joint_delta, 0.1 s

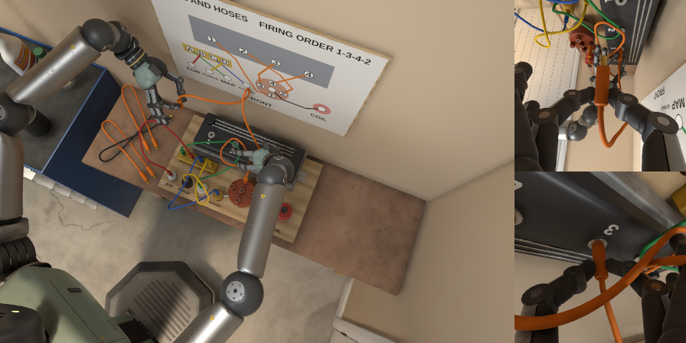R joints 97 5 -106 42 -49 30 -10, 764 38 165, 22 53 -82, -89 46 5, 6, tips 0 -13 143, 23 78 145, 0 11 146, -23 82 144. L joints 121 40 -119 56 -68 65 -50, 663 272 345, 10 -71 -70, 99 16 -3, 8, tips 0 15 145, 23 -77 145, 0 -10 146, -23 -77 145. Torso joints 701. Base. Camera 459 -249 1309, 21 21 -96, 70 -72 0

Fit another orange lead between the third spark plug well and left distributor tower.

R500494496494497501499494t500536475i500500500m500447448r500500500 L501498498498500503499492t500480491i500500500m500531481r500500500 T499 B500500500
